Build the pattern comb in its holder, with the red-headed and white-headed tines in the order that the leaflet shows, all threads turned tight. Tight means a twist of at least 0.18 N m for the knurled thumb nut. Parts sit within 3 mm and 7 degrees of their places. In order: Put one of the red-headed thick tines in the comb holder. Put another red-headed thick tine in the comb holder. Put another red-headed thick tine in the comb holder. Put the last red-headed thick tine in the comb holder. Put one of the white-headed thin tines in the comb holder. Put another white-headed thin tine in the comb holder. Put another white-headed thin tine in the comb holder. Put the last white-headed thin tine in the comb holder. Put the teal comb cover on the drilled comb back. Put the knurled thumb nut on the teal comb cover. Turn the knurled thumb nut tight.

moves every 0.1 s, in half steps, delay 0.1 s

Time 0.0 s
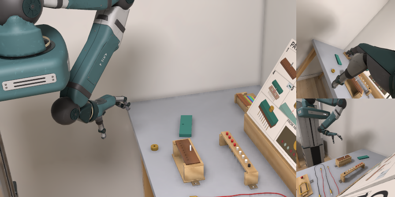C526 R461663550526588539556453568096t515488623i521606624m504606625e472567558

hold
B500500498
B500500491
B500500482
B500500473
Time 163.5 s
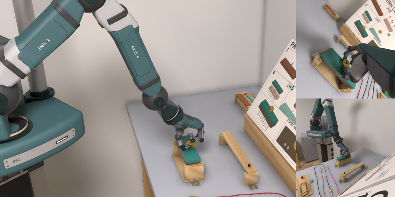C526 R520687545500600500595500533008t510531608i524564609m506545569e458555519

Rt508501498i494497498
Rt508502498
hold
Rt504498499i499501499
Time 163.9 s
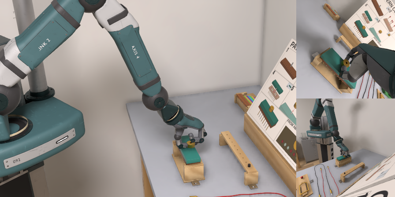C526 R520688545500600500595500533011t517529608i518565608m506545569e458556520

Rt503497499i499504499
Rt501497499
Rt495498500i504502500
Rt489500500i510499500
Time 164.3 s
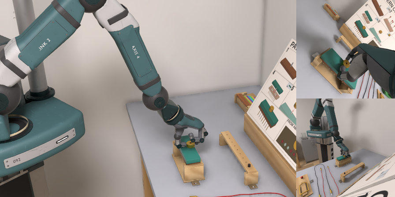C526 R520688545500600500595500533016t518526607i518568608m506545569e458556520

Rt485502500i513496500
Rt488504500i509495500
Rt495505500i504495500
Rt501506499i499494499
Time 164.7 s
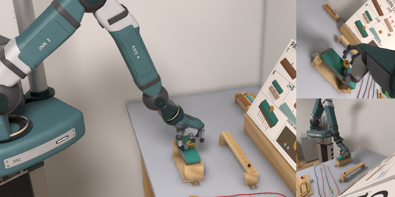C526 R520688545500600500595500533010t503529607i531564608m506545569e458556520

Rt504507499i497493499
Rt505505499i497495499
Ri497497499
Rt505502499i496498499
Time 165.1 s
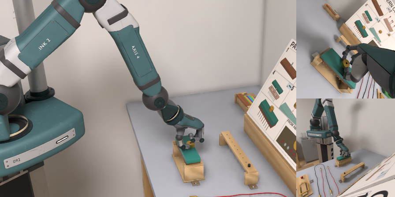C526 R520688545500600500595500533006t506532607i529560608m506545569e458556519

Rt506502499i495499499
Rt508501498i495499498
Rt509501498i494498498
Rt509501498i494497498
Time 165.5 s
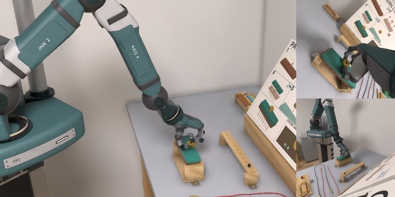C526 R520687545500600500595500533009t511531607i524564609m506545569e458555520

Rt508501498i494496498
Rt506502498
Rt503498499i498499499
Rt502497499i499502499
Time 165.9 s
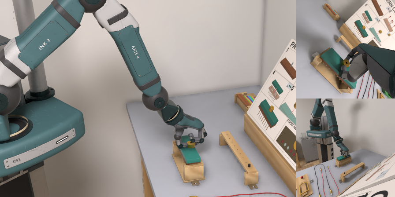C526 R520688545500600500595500533011t518529607i517565608m506545569e458556519

Rt502496500i500504500
Rt498498500i502503500
Rt492500500i508501500
Rt487502500i512497500
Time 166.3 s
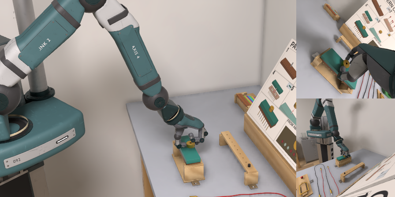C526 R520688545500600500595500533016t516526607i520569608m506545569e458556520

Rt486503500i511495500
Rt492504500i506495500
Rt499505500i501494499
Rt503507499i497493498
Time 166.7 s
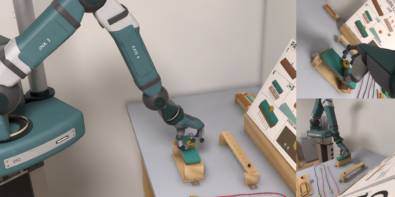C526 R520688545500600500595500533008t504531607i530561608m506545569e458556520

Rt504506499i496494498
Rt504504499i497497499
Rt505503499i497498499
Rt506502499i496499499
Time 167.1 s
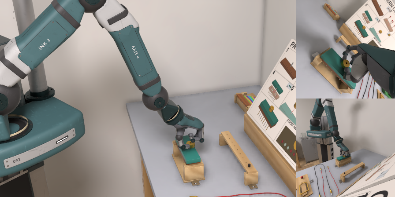C526 R520688545500600500595500533006t506532607i528561608m506545569e458556520

Rt507501499i495499499
Rt508501498i494498498
Rt509501498i494497498
Rt508501498i494496498
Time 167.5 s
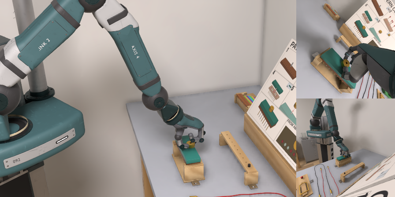C526 R520687545500600500595500533010t513530608i521565609m506545569e458555520

Rt507502498i496496498
hold
Rt503498499i499501500
Rt503496499i500504500
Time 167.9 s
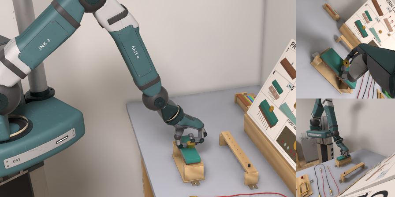C526 R520688545500600500595500533013t518528607i517566608m506545569e458556520

Rt500497499
Rt494499500i505502500
Rt488501500i510499499
Rt486503500i513496499
